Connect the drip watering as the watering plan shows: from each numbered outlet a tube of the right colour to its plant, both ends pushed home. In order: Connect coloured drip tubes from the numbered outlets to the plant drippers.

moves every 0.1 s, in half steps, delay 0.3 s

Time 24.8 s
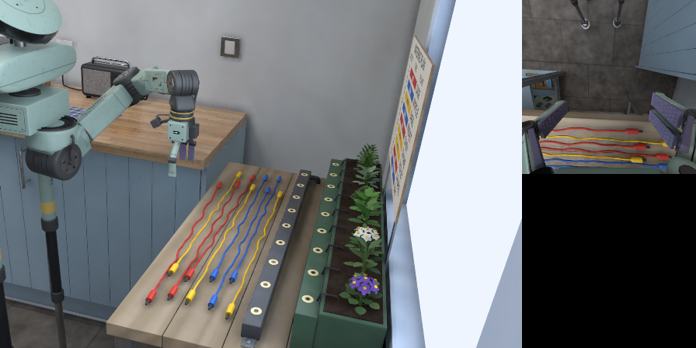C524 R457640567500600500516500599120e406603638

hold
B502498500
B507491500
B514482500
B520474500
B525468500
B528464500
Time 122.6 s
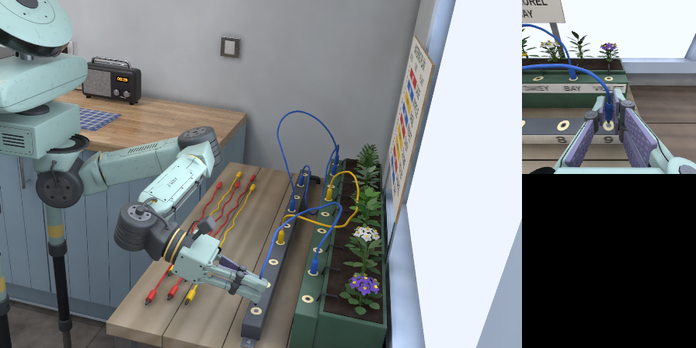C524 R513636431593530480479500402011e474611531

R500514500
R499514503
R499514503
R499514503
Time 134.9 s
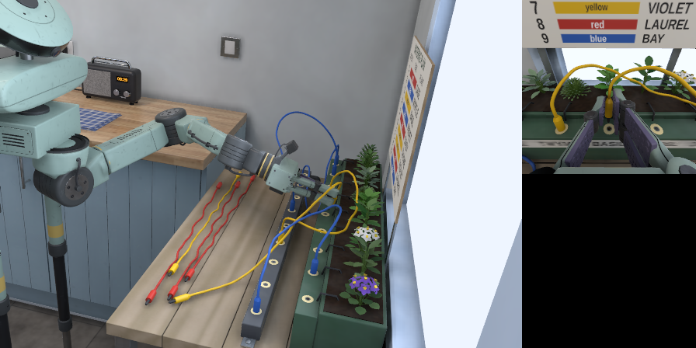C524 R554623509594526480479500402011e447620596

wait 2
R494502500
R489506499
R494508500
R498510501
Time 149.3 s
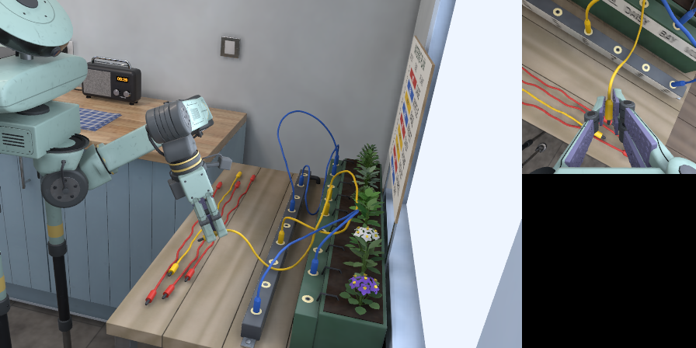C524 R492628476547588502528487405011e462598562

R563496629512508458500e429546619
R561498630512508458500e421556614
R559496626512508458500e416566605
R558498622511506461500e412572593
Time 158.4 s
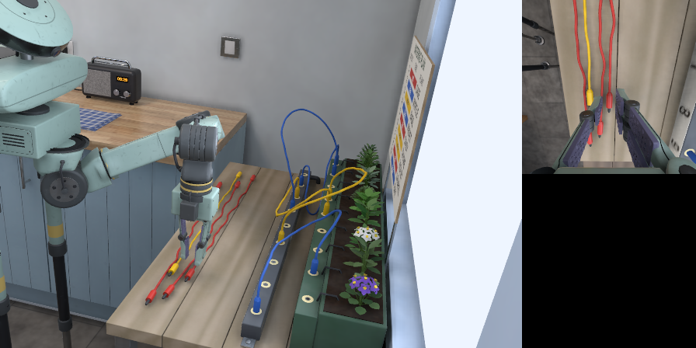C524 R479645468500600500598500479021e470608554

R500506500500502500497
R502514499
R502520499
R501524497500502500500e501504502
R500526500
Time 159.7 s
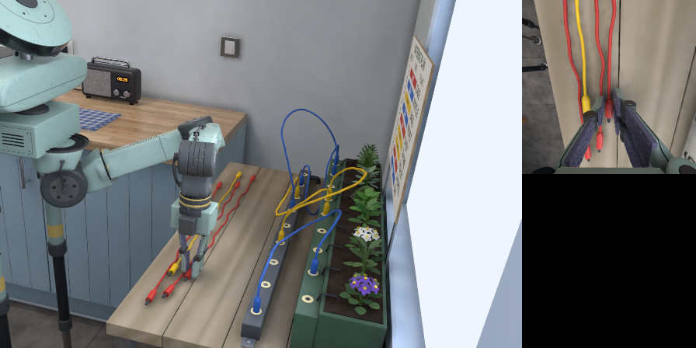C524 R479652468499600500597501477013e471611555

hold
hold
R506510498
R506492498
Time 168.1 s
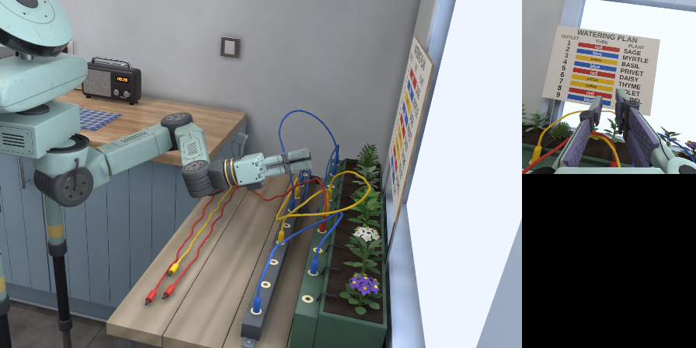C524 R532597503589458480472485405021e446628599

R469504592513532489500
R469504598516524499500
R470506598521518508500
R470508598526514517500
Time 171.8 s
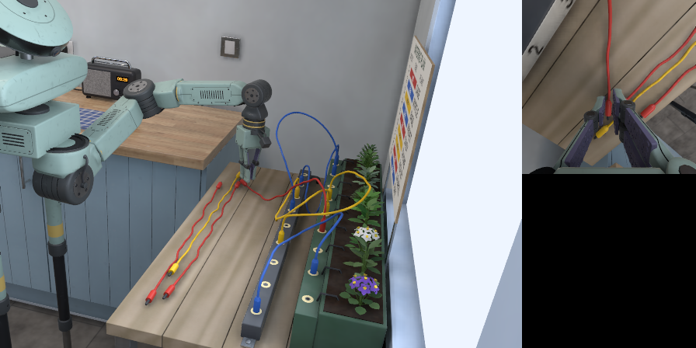C524 R507647579500600500414500449012e423604606

R500520500
R500516500
hold
R500502500500498500510
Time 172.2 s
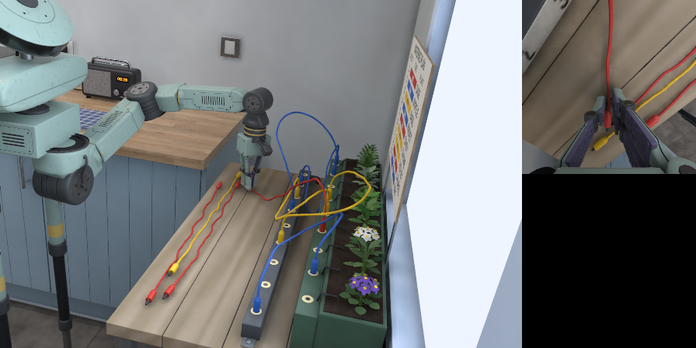C524 R507652578500600500414500449012e423606607

hold
hold
hold
R501500502
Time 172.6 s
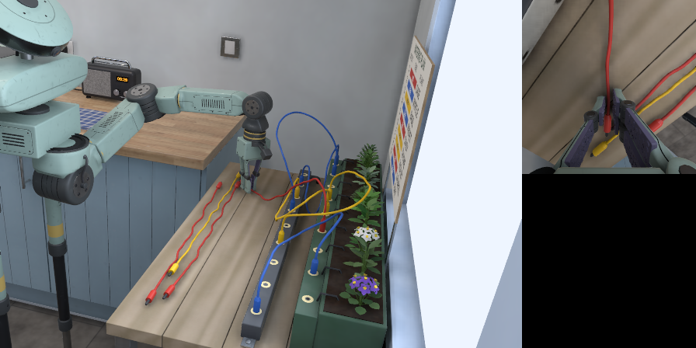C524 R507653577500600500415500448013e423607607

R495500512500504500500
R488500523500506500500
R486500528500506500500
R486502523500506500500
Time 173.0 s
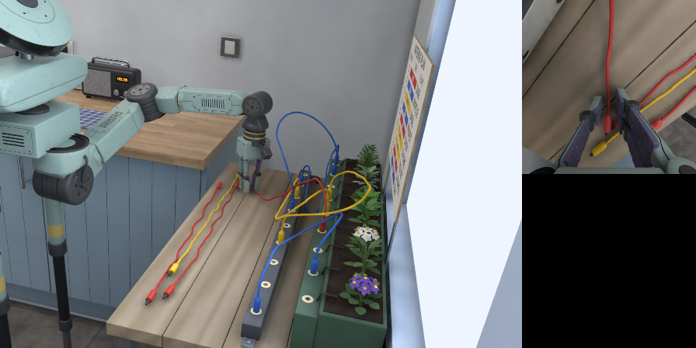C524 R507653578500600500414500448022e423607607

R492504515
R496504506500502500500
hold
hold
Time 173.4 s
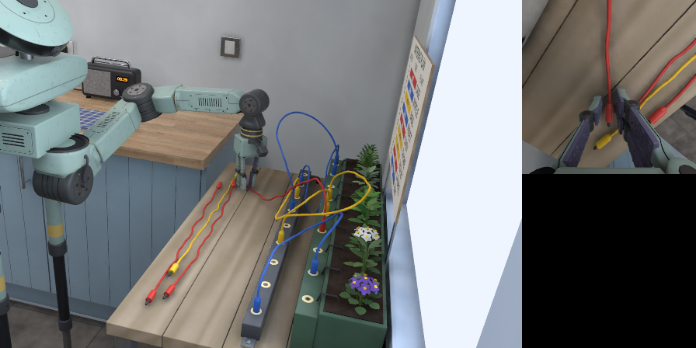C524 R504653583500600500412500452022e419608609

R500504500500500500478
hold
hold
hold
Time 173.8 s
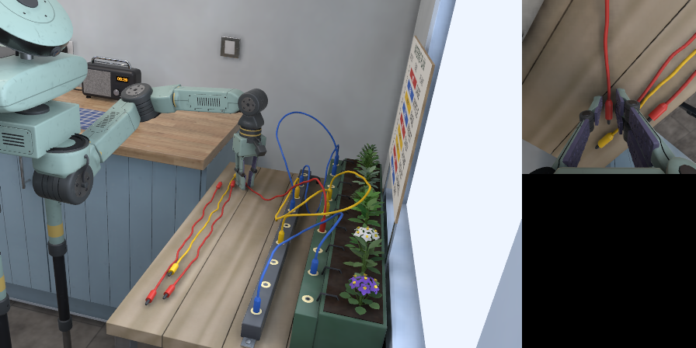C524 R504653583500600500412500453022e419608609

R500504500
hold
hold
hold
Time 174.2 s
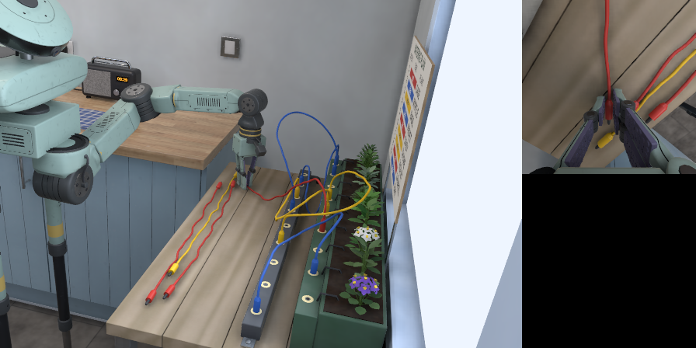C524 R504653583500600500412500452012e419608609

hold
hold
hold
R502490499
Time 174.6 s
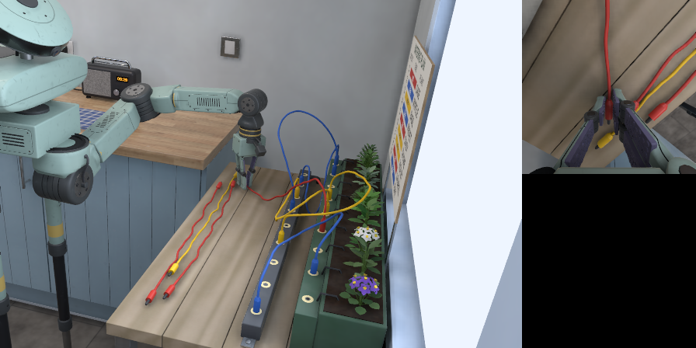C524 R504653583500600500412500453011e419608609

R501476496
R501462477499494496500
R502452455499488490500
R504444434500482485500e499482492
R503440419498478482500e506490492
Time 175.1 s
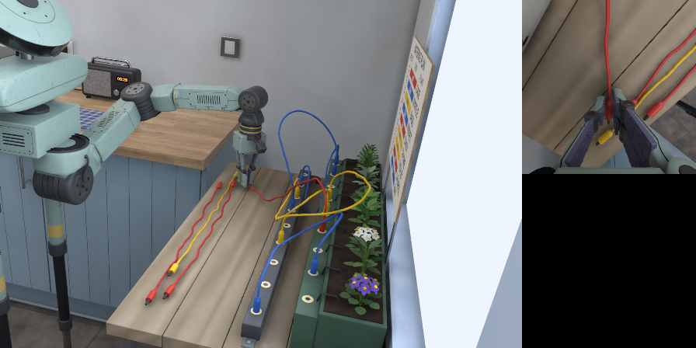C524 R504649581501600500413501451011e419606608

R504440406497474478500e510492491
R504440394494472475500e519492488
R504448381493472471500e525494486
R506456370490472468500e538498481
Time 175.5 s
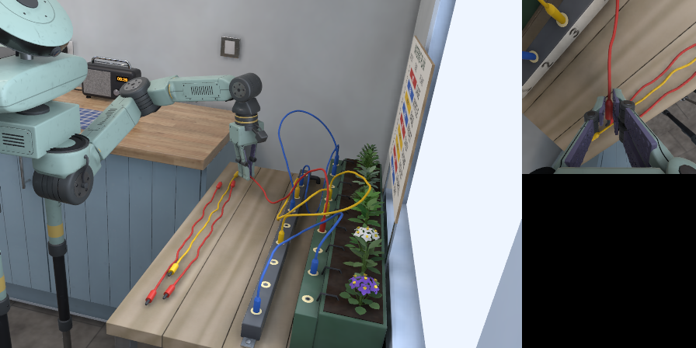C524 R505636564515599500423512438011e420602606

R507472363488474468500e556510478
R507484357485476467500e572520470
R505492353484478463500e571512460
R505496353481480462500e573510451
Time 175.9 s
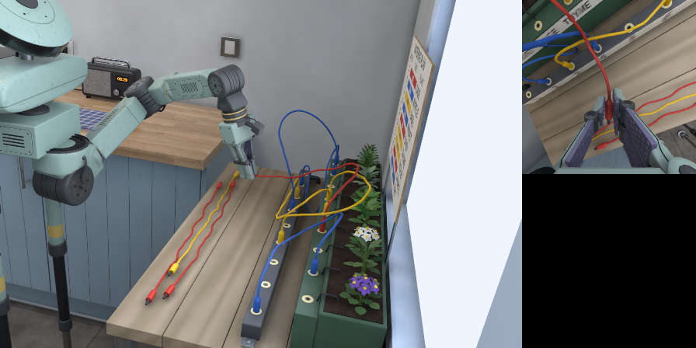C524 R506627537537593500441523422011e428602602

R504498356477482461500e574508443
R506500355473486460500e580516434
R505498360472490459500e577516427
R505498364472492459500e570510423
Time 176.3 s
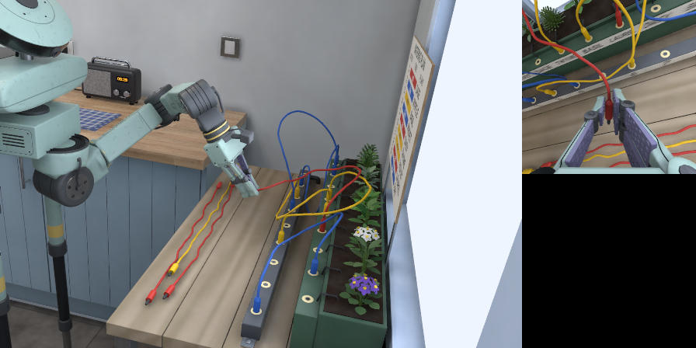C524 R507625505562579496462525411011e445603591

R504498377471494461500e568524417
R506498389471496461500e560526420
R510502400472496465500e547516424
R514506412475498468500
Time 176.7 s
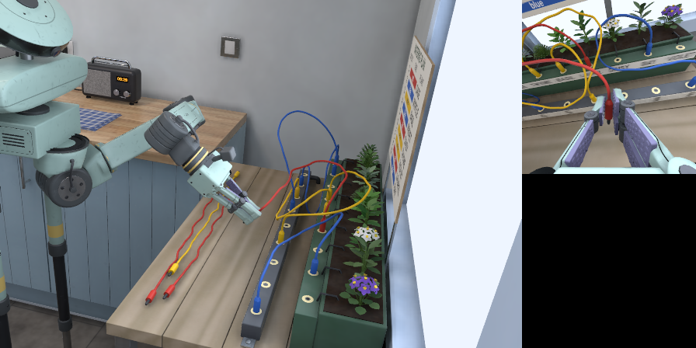C524 R508625476582555486474515405011e461607574

R527518426481498473500
R539530439485498480500
R541536464493498490500
R534538487497500497500
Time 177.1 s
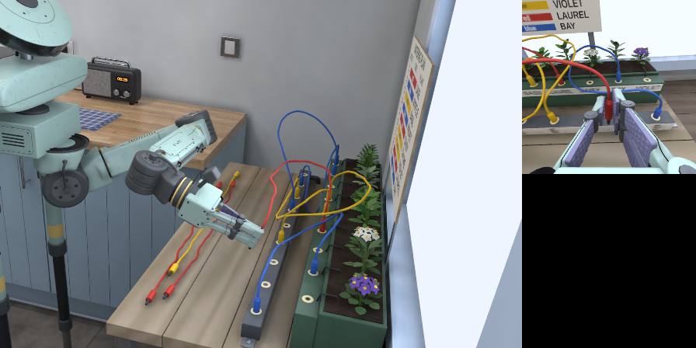C524 R511626456593531480478503402011e470610557

R521532501e501506502
R509526503e497492503
R503514503e496490501
R501506502e498496501
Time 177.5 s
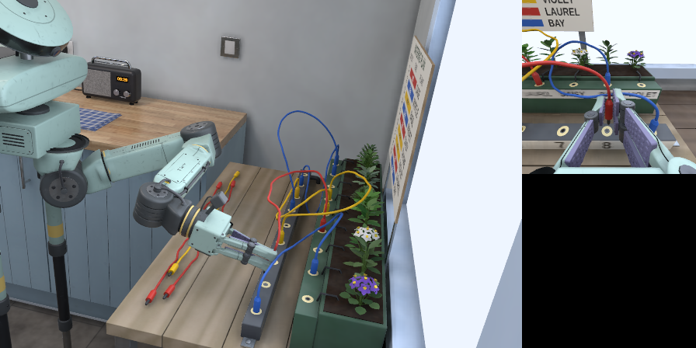C524 R518634451594526479479499402011e472614553

hold
hold
hold
hold
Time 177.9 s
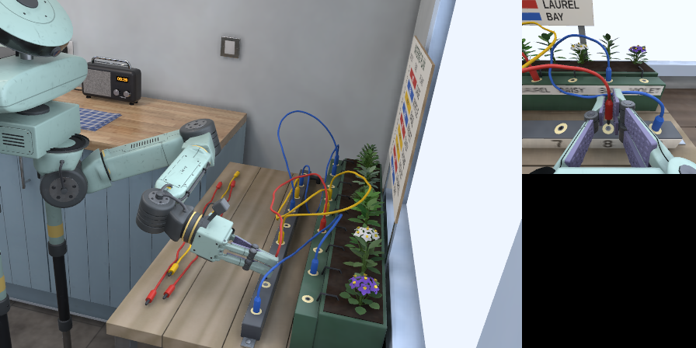C524 R518636451594526479479500402011e472613553

hold
R503508501
R503516501
R502518499
R500514500
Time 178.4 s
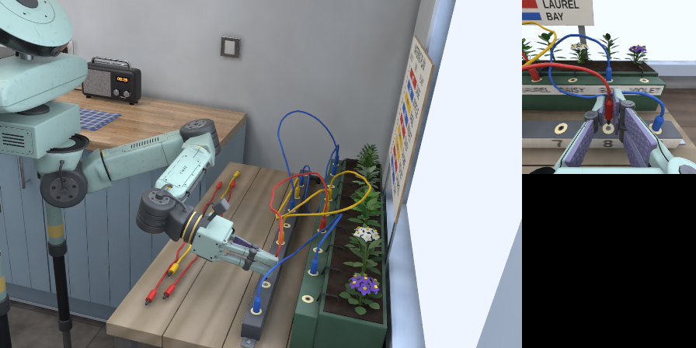C524 R518636451594526480479500402011e472613553

R494514502
R492514502
R492516502
R490518503
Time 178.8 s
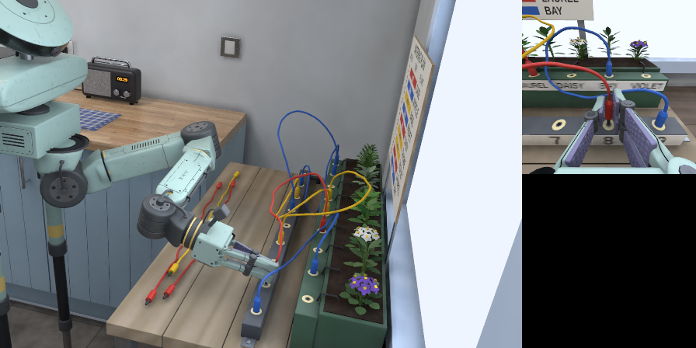C524 R518639451594526479479500402011e472615553

R492522502503500501500
R495524504502500499500
R497526503
R499528503503498503500
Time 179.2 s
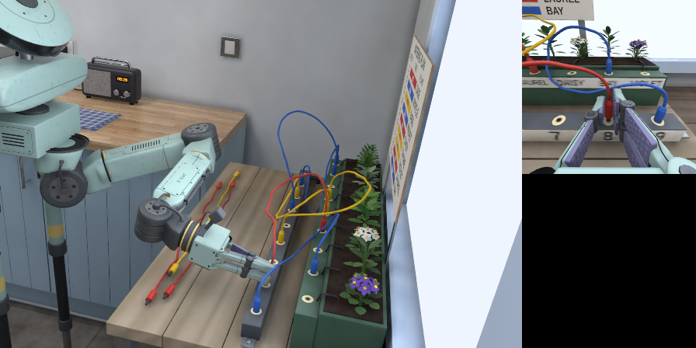C524 R517640452595523479479499402011e473616553

R501526502
R501520502
R501520502502500506500
hold
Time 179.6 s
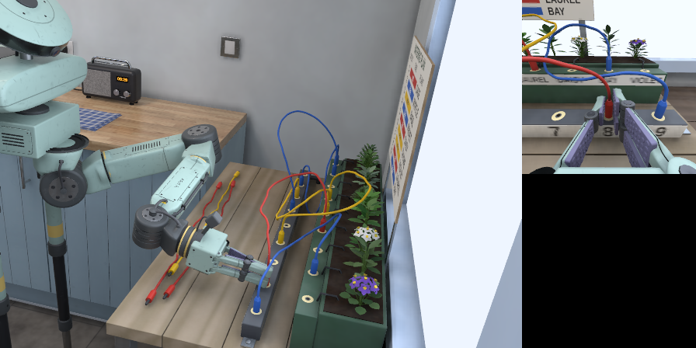C524 R516642452596520479479500402011e473617552

R503510501
R503502501
R501500502
hold
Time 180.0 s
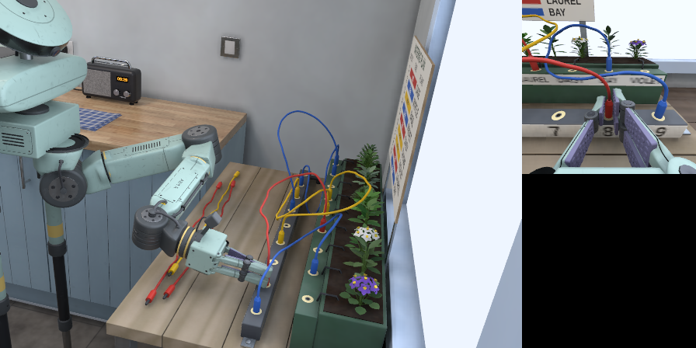C524 R516642452596521479479499402011e473617553

hold
R501500502502500499510
hold
hold
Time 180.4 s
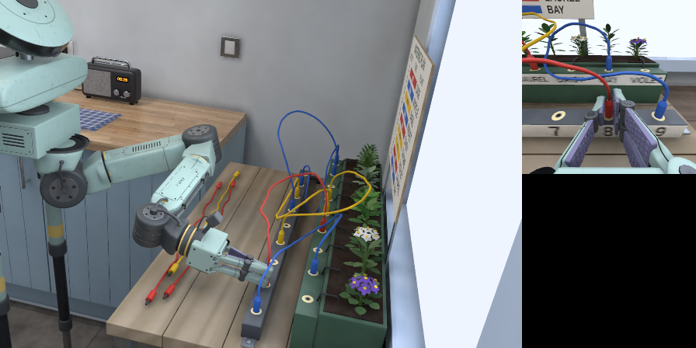C524 R516642452595522479479499402011e473617553

hold
R492498501
R478494505
R464482518503500503500
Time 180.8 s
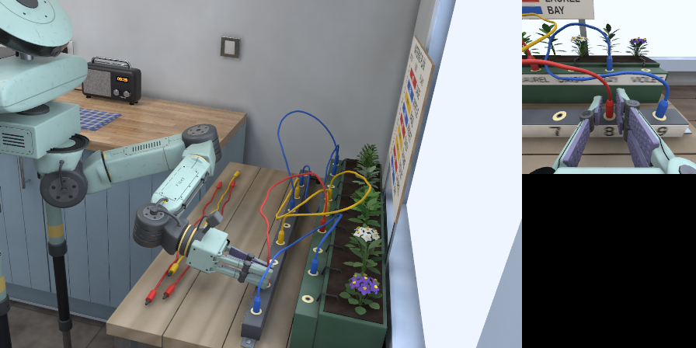C524 R516642452595522479479500402022e473616553

R456470539513500506500e478462530
R462458558521500512500
R476452569526502517500
R488456580530504520500e461484575
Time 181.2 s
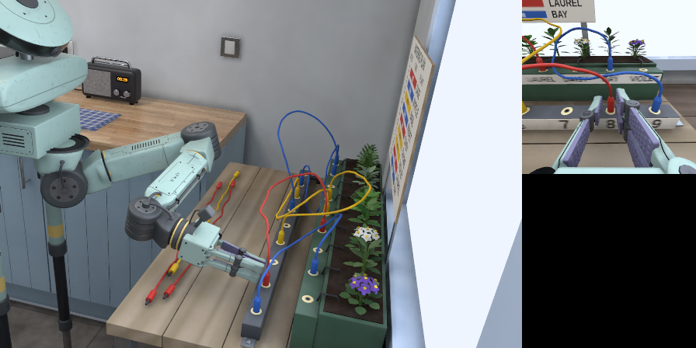C524 R509638456595525480478504402021e471612556

R491466591535506523500e463510581
R494478605538508528500e453510589
R493490616540512531500e441508590
R489498623539514536500e435512592
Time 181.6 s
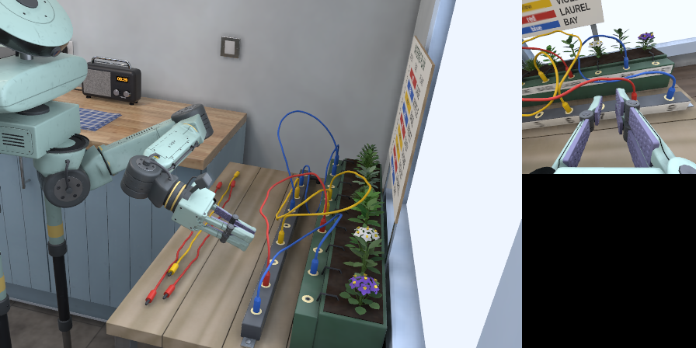C524 R505629473590542484474521406021e462608572

R487504630537518536500
R489504636535520537500e420514585
R489502636533522536500e420512572
R488502638531526536500e427520561
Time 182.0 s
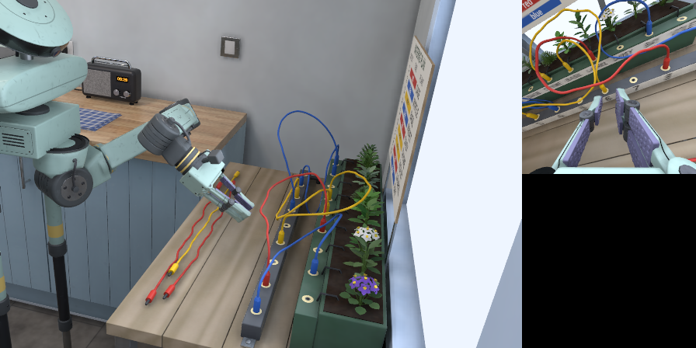C524 R503628499575566491456538419021e449611592

R487502636526528536500e436524550
R489504636524532536500e428506544
R488506634524536534500e424484533
R487512624521538533500e432478524
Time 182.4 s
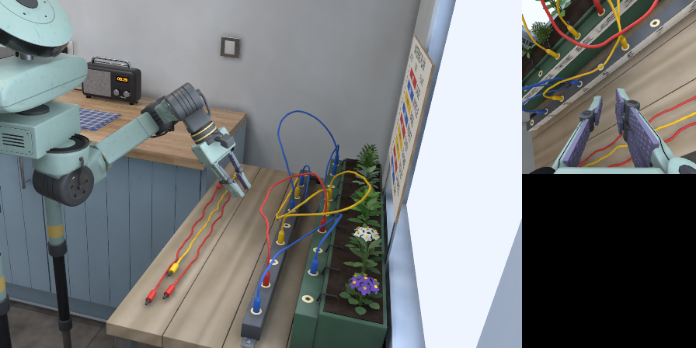C524 R500629528554584495432540438021e433616605

R487518616517538532500e446480515
R490526606514538531500e456476508
R491530597512538530500e476488504
R491532583511536528500e490494501
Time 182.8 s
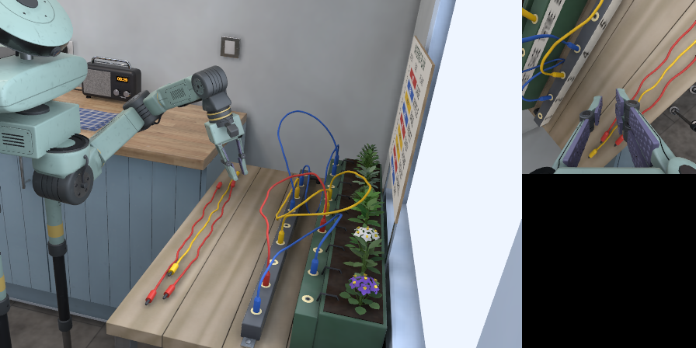C524 R497631555530595496410527466021e418613611

R493536569510534524500e493488498
R494534554507530521500e499494498
R495530537506524517500e505496496
R498526520504516511500e503490495
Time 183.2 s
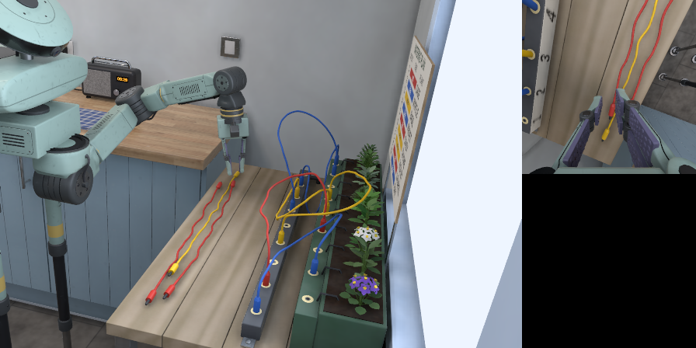C524 R495638573509600498401509494021e414610612

R498520507504508505500e494484496
R498514501e493488498
hold
hold
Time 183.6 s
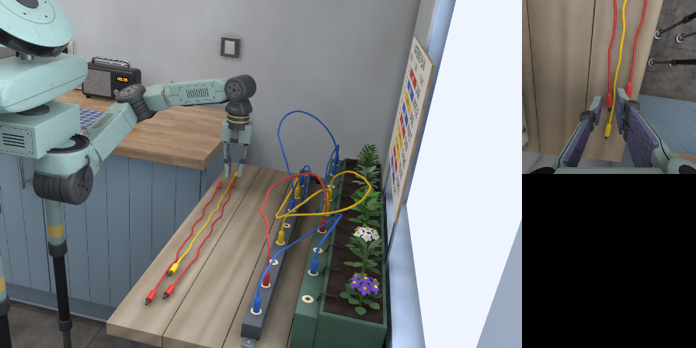C524 R495644579500600500400500508021e414608611

hold
R502506499500500500494
R503512501
R503518501
R501520502
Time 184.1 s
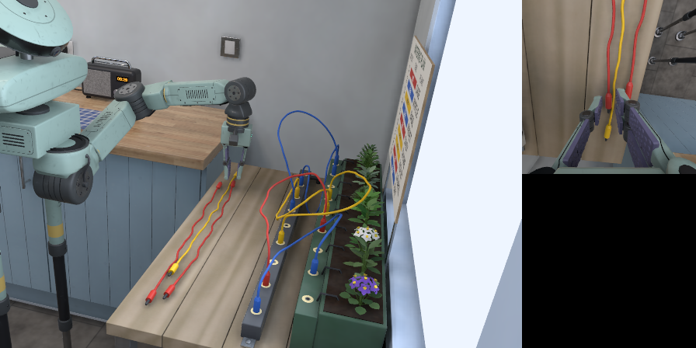C524 R495645579500600500400500508021e414608611

R500522500
R500522500
R500518500
R500514500
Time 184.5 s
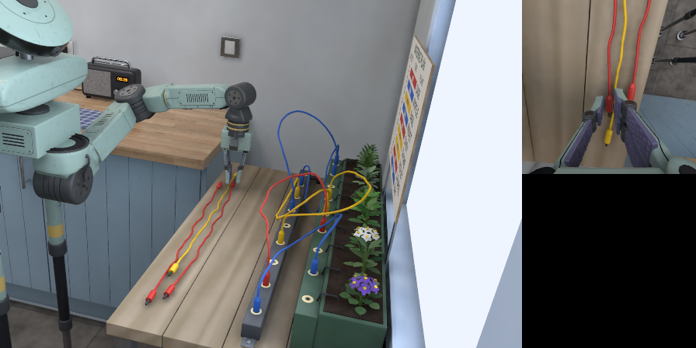C524 R495649579500600500400500508015e414610612

R500508500
hold
R500502500500500500485
hold
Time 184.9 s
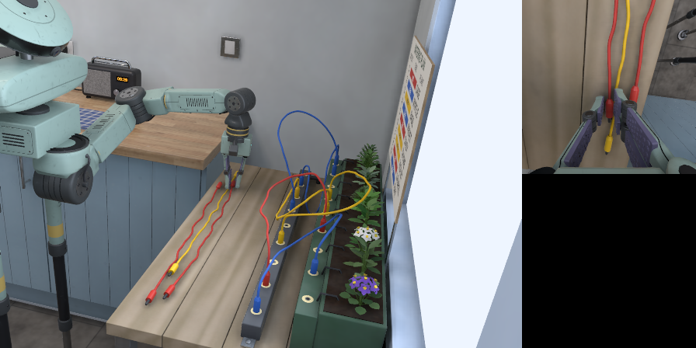C524 R495652579500600500400500508015e414611612

hold
hold
hold
hold
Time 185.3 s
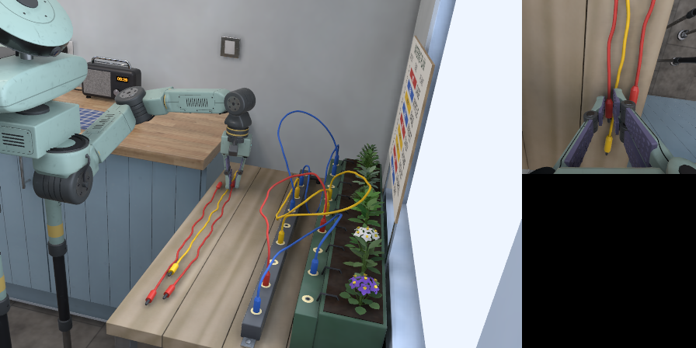C524 R495652579500600501400500508012e414611612

hold
hold
R500494500
R502484499493498498500
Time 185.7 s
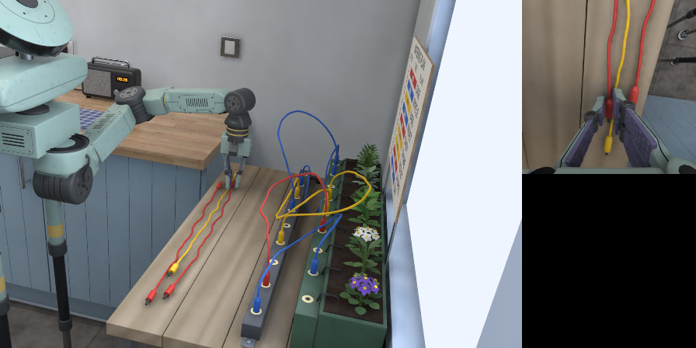C524 R495652579500600501400500508012e414611612

R508474491461490489500
R515468482429480481500
R521464481414474475500
R526460477411470472500
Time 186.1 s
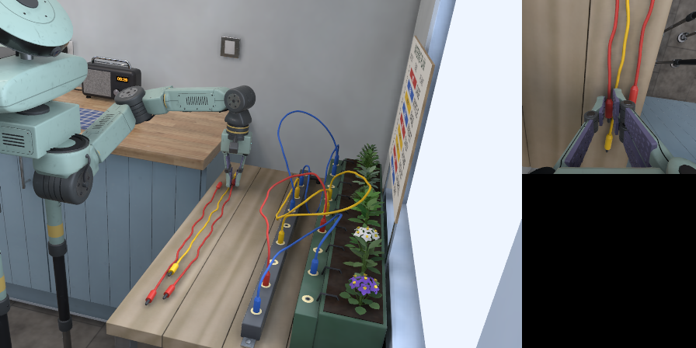C524 R496649578503599489400504504012e412614614

R531454473411466466500
R537448471414462462500
R541446470418458461500e450640495
R545444469418456461500e452642482
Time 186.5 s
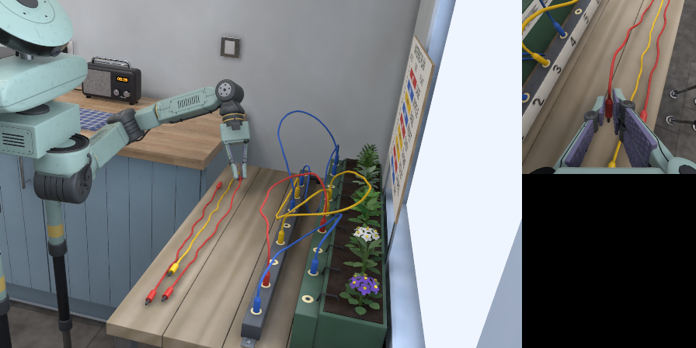C524 R501641573530571436405518475012e403638620

R547438470418456461500
R547436470418458466500
R547438468423462468500
R547440468430466472500
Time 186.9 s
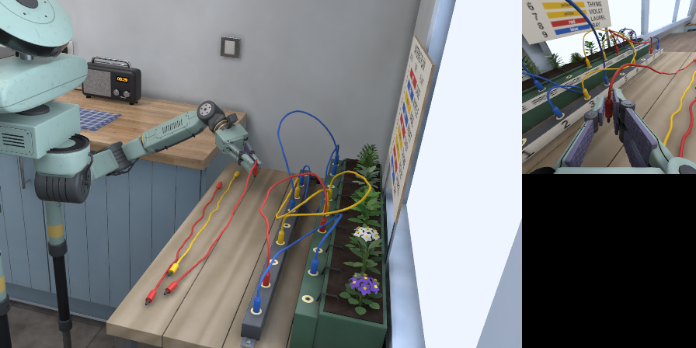C524 R511629566565515425424516437012e394667617

R547444470443472479500
R544446467455476483500
R534456470472480490500e506360553
R526466477486484496500e508338546
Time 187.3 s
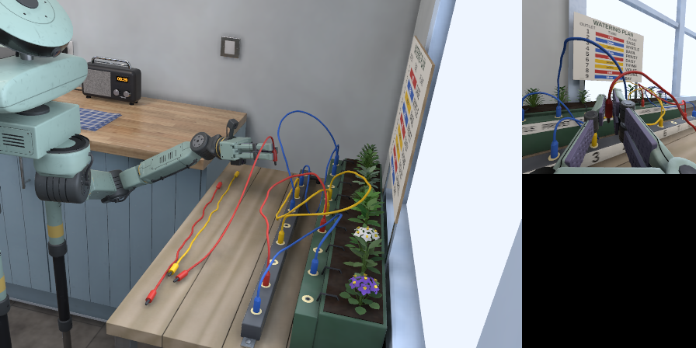C524 R521616560579468448443491418011e397681611

R528474483492484501500
R533472477495478504500
R536472476501468508500e539324496
R538470475506458513500e551330475
